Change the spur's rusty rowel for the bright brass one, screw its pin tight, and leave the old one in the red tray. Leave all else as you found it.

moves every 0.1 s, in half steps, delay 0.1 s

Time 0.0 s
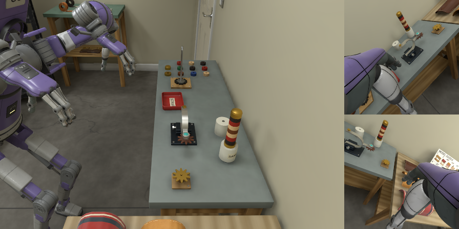C536 R424591373500600500597500475096t515488623i521606624m504606625r487607622e359576326 L447602461500600500403500525096t515512623i521394624m504394625r487393622e420580539

hold
B503498502
B511494508
B522488516
B534482524
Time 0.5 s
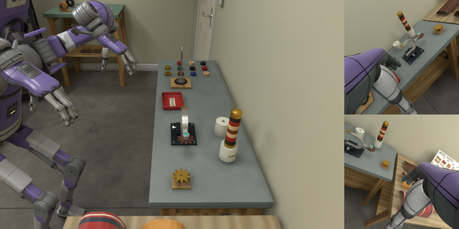C536 R427590373500600500597500477096t515488623i521606624m504606625r487607622e361576324 L448602461500600500403500524096t515512623i521394624m504394625r487393622e421580538

B543478530
B550474535
B555472539
B557471540
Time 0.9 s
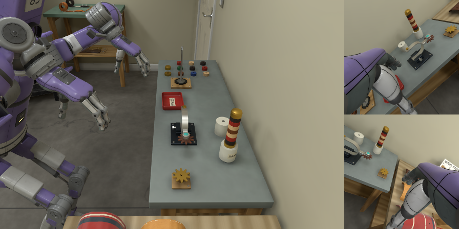C536 R451591368500600500599500486096t515488623i521606624m504606625r487607622e387576315 L463602458500600500401500514096t515512623i521394624m504394625r487393622e428580533

B557471540
B554473538
B551474536
B543478531
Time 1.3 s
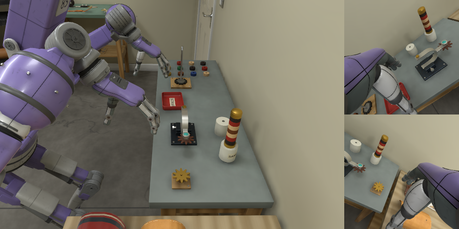C536 R477591365500600500600500496096t515488623i521606624m504606625r487607622e423576305 L480602456500600500400500504096t515512623i521394624m504394625r487393622e438580527

B534482525
B524487518
B513493509
hold
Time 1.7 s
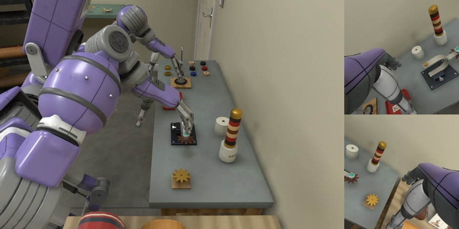C536 R498591365500600500600500504096t515488623i521606624m504606625r487607622e447576301 L493603456500600500400500496096t515512623i521394624m504394625r487393622e445580523

hold
hold
hold
hold
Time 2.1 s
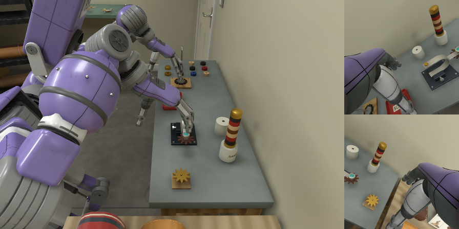C536 R497590366500600500600500504096t515488623i521606624m504606625r487607622e448576301 L493602457500600500400500496096t515512623i521394624m504394625r487393622e445580523

hold
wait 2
Li499500500m500507500r500502500
Li497500500m500533494r500520501
Li495500500m501555473r501552487
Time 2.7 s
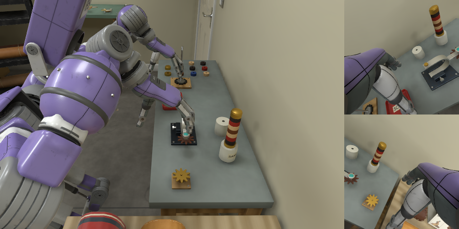C536 R497591366500600500600500504096t515488623i521606624m504606625r487607622e448576301 L493602457500600500400500496096t515512623i521394624m504396625r488394622e445580523

Lm502549457r502561457
Li497500500m502526462r502540448
Lr502512463
Lm500502493r501502488
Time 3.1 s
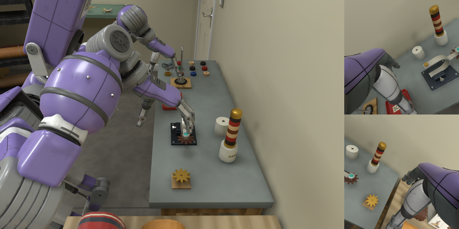C536 R497591366500600500600500504096t515488623i521606624m504606625r487607622e448576301 L493602457500600500400500496072t515512623i516396624m506455585r489459582e445580523

Lm500500494r500500495
Lm500500496
Rr500499500
Ri501500500m501500500r500480501
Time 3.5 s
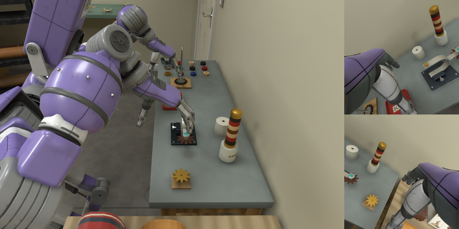C536 R497591366500600500600500504096t515488623i521606624m504606625r487607622e448576301 L493602457500600500400500496072t515512623i515395624m506456575r490460567e445580523

Ri502500500m502500500r501448487
Ri502500500r502438457
Rr502460448
Rr502488463
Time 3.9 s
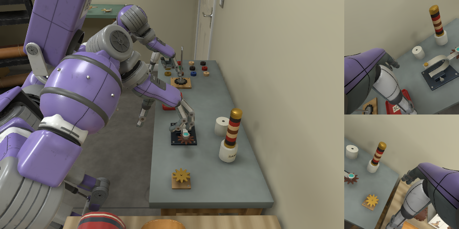C536 R497591366500600500600500504096t515488623i523605624m506606625r489552605e448576301 L493602457500600500400500496072t515512623i515395624m506456575r490460566e445580523

Rr501499487
Rr500500495
R501502502500502500500t500503501i500494501m500497500 L499500504500502500500t500497501i500507502
R505508512500514500500t500508501i500489501m500492500 L497500520500508500500t500492501i500513501
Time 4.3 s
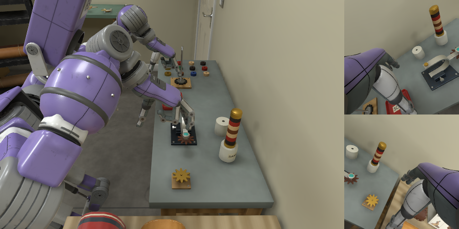C536 R497591366500600500600500504096t515488623i523606624m506606625r490540568e448576301 L493602457500600500400500496072t515512623i515395624m506456575r490460566e445580523

R509518525500526500500t500512501i500486501m500488500 L495500540500516500500t500489501i500515501
R511522531500534500500t500512500i501488500m500488500 L495500558500524500500t500488501i500511500
R513524534500536500500t500511500i501489500m500488500 L494500568500528500500t500488500i500505500
R513524534500536500500t500512500i500489500m500488500 L494500562500526500500t500489500i500505500
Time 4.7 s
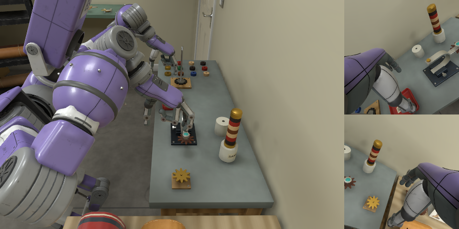C536 R499594370500600500599500488077t515500624i523590626m506594625r490540567e453574306 L492602464500600500400500507052t515501625i515411625m506456575r490460566e438584529

R513524532498536500500t500514500i500489500m501488500 L495500548500520500500t500497500i500505500
R513524532498536500500t500512500i500489500m501488500 L498500526500512500500t501479498i502524497m500500497r500500498
R513524532500536500500t500510500i500495500m500490500e530476548 Lt500498500i500501500m500500499r500500499
R513524532500536500500t500502500i500496500m500495500e522466548 L500500500m500500501
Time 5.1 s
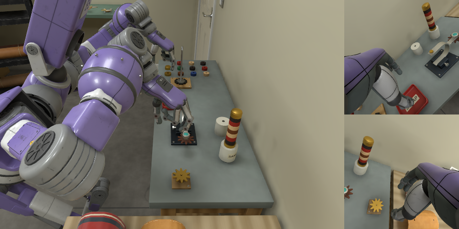C536 R502599377500600499593500462047t515516624i524576626m507579625r490540567e462571315 L491602474500600500402500522034t515488625i516423625m506456574r490460566e427588534

R511522531500536500500t500502500m500497500e518462554 Lr500500501
R513524534500536500500t500503499i500497499m500498499r500500499e520468556 Lm500500501
R513524534500536498500t501513497i499493498m500493498r500500497e522478556
R513522532500536498500t500502500i500499500m500499500r500501500e520480556
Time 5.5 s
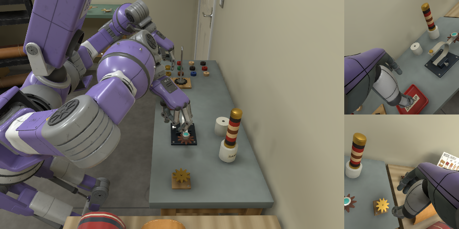C536 R504604384499600500579500439037t515520624i524572625m506572625r490540566e467564327 L491602474500600500402500522038t515490625i515417625m506457575r490460566e427588534

R511522531500536500500t500497501i500503501m500502501r500500501e517480557
R511522531500536500500e516486555
R513524532500536500500e515488559
R513524532500536500500e512488560
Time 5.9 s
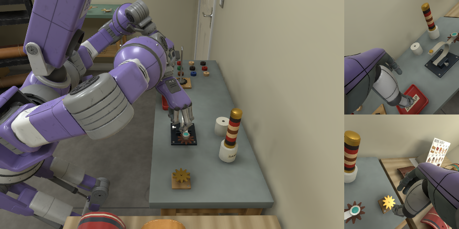C536 R507609390500600500559500420035t515522624i524572625m506572625r490540566e471560339 L491602474500600500402500522038t515490625i515417625m506457575r490460566e427588534

R513522532500534498500e513496559
R513522532500534498500e511498558
R513524532500536500500e508498561
R513524532502536500500e509504560
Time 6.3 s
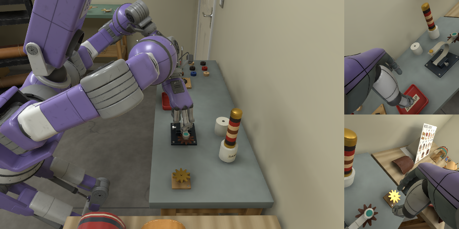C536 R510614397500600500536500407036t515521624i524572626m506572625r490540566e474559352 L491602474500600500402500522038t515490625i515417625m506457575r490460566e427588534

R513524532502536500500
R510524527500536500500
R509528525500532500500t500501500i500499500
R510532521500526500500t500506499i500497499m500497499r500500499
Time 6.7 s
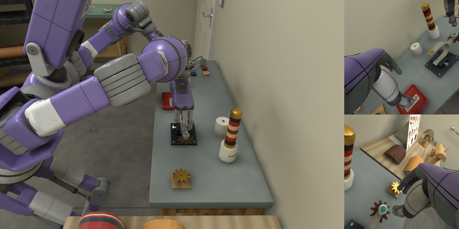C536 R512619404500600500509500400036t515521624i524572626m506572625r490540566e476562364 L491602474500600500402500522038t515490625i515417625m506457575r490460566e427588534

R507536516500516500500t500502500i500499500m500499500r500501500
R504540511500508500500t500505499i500497499m500497499r500500499
R503542507t500498500i500501500m500500501r500500501
R501542502
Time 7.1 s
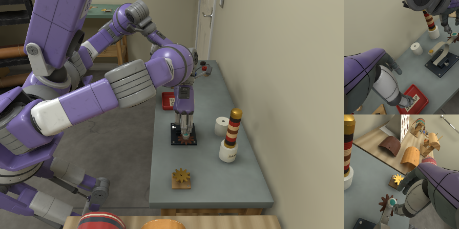C536 R514627408499600500496500400031t515525624i524570625m506570625r490540566e478567370 L491602474500600500402500522038t515490625i515417625m506457575r490460566e427588534

R500536500
R500522500
R500508500
Rr500500499
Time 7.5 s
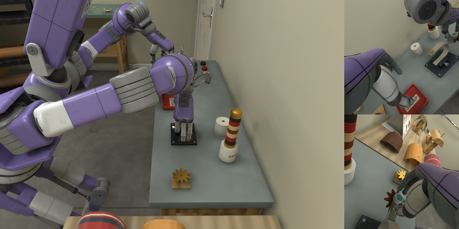C536 R514634408499600500496500400033t515523624i524571625m506571626r490540567e480571371 L491602474500600500402500522038t515490625i515417625m506457575r490460566e427588534

hold
Rt500501500i500498500m500496499
Rt500503500i500496500m500494499
R502500499m500494500
R502500499500498500500t500503500i500496500m500495500
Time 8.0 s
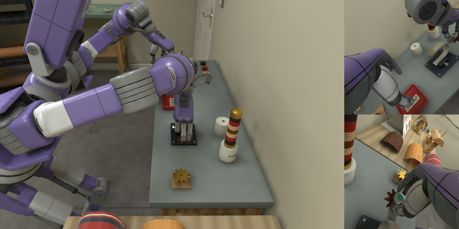C536 R514634408500600500496500400031t515523624i524570625m506568625r490540566e480571371 L491602474500600500402500522038t515490625i515417625m506457575r490460566e427588534

Rt500503500i500496500m500495500
Rm500499500
R500500502500496498500t500503501i500496501
R500500502500482498500t500503500i500496500
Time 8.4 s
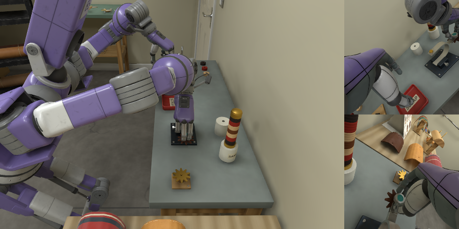C536 R514634408499600500497500400022t515527624i524565625m507563626r490540566e480571370 L491602474500600500402500522038t515490625i515417625m506457575r490460566e427588534

R500500500500466500500t500504500i500500499
R500500500500458500500t500505499i499496499m500497499
R500500500500458500500t501517495i499490497m499491496r500500498
R500500500500458500500t502528489i498483495m499485493r500500497e494482480
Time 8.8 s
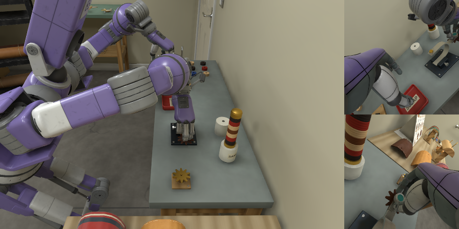C536 R514634408500600500518500402019t516529624i524564625m506564626r490540566e479569367 L491602474500600500402500522038t515490625i515417625m506457575r490460566e427588534

R500500500500458500500t502531487i497483494m499485493r500500497
R500500500500458500500i497483494r500500497
R500500500500458500500r500500497
R500500500500456500500t498529487r500500497
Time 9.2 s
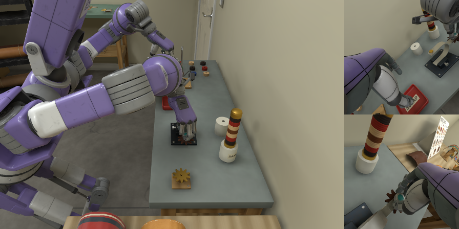C536 R514634408500600500544500410015t519531624i524562625m505561625r490540563e478566362 L491602474500600500402500522038t515490625i515417625m506457575r490460566e427588534

R502500500500460500500r500501497
R502498500500476500500t494528487i496482493r500501497
hold
Rt493528488r500501498
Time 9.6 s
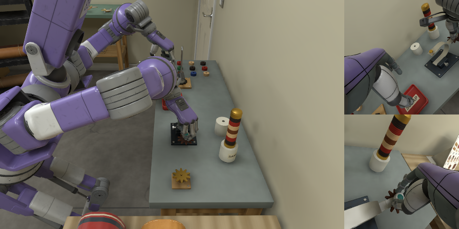C536 R514634408500600500568500427013t522533624i525562626m504560624r490541558e477565357 L491602474500600500402500522038t515490625i515417625m506457575r490460566e427588534

hold
R502500500500496500500t492528488r500501499
R502500500500482500500
R502498500500470500500t491528487r500501499
R502500500500476500500
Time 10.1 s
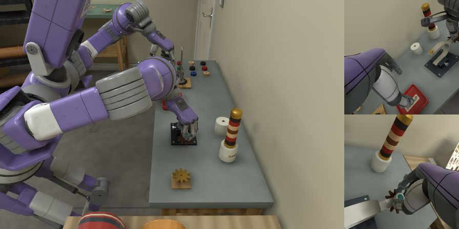C536 R514634408500600500570500429013t521532624i524562626m504560624r490542556e477565356 L491602474500600500402500522038t515490625i515417625m506457575r490460566e427588534

Rt491528487i497483493
hold
Rt497529488i497486495
R499500496500492500500t499526490i497489496m501486494
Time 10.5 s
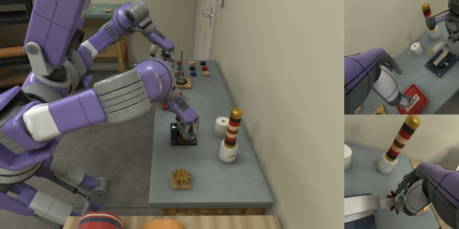C536 R515634408500600500579500439014t512532623i524559625m505563625r490543555e477565354 L491602475500600500402500522038t515490625i515417625m506457575r490460566e427588534

R499500496500458502500t500522492i498491497m501488495
R497500495500420502500t500519494i498493497m501489496e483500424
R497500495500402500500t501517495i498494498m501491497
R499500496500396500500t501516495i498495498m501492497
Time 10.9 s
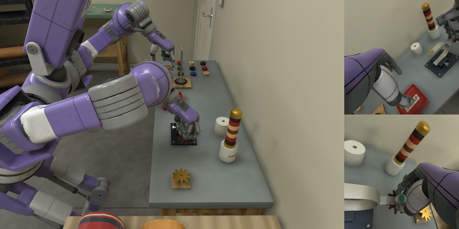C536 R514634408500600500594500466015t511531623i524559625m506563625r490543555e475565346 L491603474500600500402500522038t515490625i515417625m506457575r490460566e427588534

R499500496500394502500t501515495e471526405
R499500496500398502500t501514496i499495498m500492497
R501500496502404500500t501513496
R503500497502412500500
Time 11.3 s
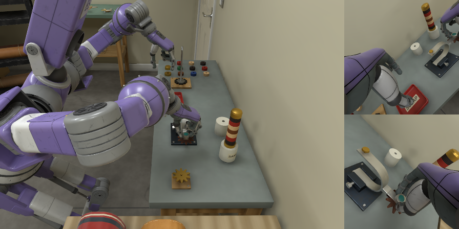C536 R514634408500600499592501540016t511530624i524560625m507564625r490543555e470570328 L491602474500600500402500522038t515490625i515417625m506457575r490460566e427588534

R503498497502434500500t502513497m499493498
R504498499502468500500
Ri498495499e499500498
hold
